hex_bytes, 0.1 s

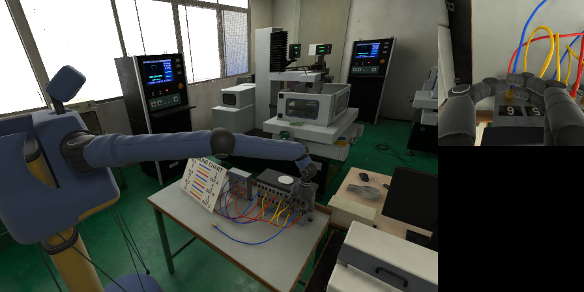R 370 801 908, -8 99 9, -81 -12 58, 0, tips 0 -12 159, 15 0 156, -15 15 162. Base. Camera 1787, -3 40 92, 100 7 0

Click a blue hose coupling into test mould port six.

7DE7FF800800800800FFF800800800800800800800800800800800800
